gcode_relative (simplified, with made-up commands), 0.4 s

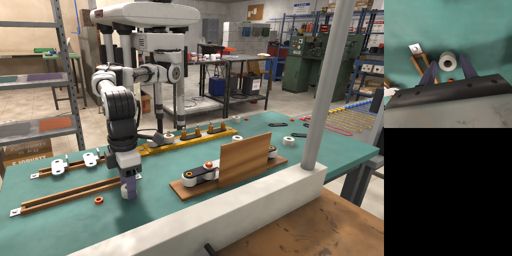R 744 -415 21, 0 0 -100, 100 -9 0, 55. Base. Camera 1245 -577 399, -75 54 -38, 58 81 2

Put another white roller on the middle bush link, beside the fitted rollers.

G91 G1 X0.1 Y0.1 Z-3.1 A0.0 B0.0 C0.0 S14.7
